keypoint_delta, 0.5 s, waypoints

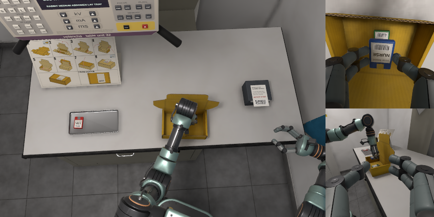R 492 1200 305, -93 0 37, 37 1 93, 33, tips 0 -26 146, 12 24 147, -12 24 147. L 112 1333 407, 3 100 7, -100 3 0, 39, tips 0 31 145, 12 -26 147, -12 -26 146. Base. Camera 2234, 1 94 33, 100 -1 0

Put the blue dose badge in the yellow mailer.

R500500500502500504498500496t500502499i500499499m500499499 L499524500515500500486500500t500489498i500507498m500507498 B500500500
